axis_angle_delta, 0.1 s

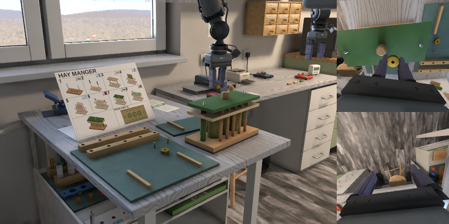R 254 -299 1042, 0 0 -100, 0 100 0, 94. L 270 351 982, 1 1 -100, 16 99 1, 31. Base. Camera -606 1207 1253, 78 -55 -30, -58 -81 0

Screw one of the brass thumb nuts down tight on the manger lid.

right position: 0.0 0.0 0.0
left position: 0.1 -5.3 0.8; rotation: -0.06 0.03 -1.00 6.0; gripper: 2.1
base: 0.0 0.0 0.0
